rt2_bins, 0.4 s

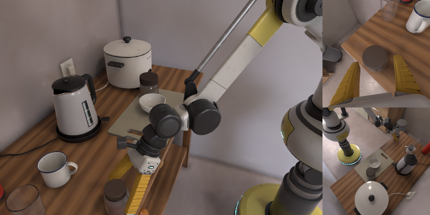R 620 503 50, 36 43 -83, 77 -64 0, 99. Camera 371 846 644, 28 -77 -57, -94 -35 1

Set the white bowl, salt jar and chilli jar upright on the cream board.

0 133 133 118 128 128 128 29
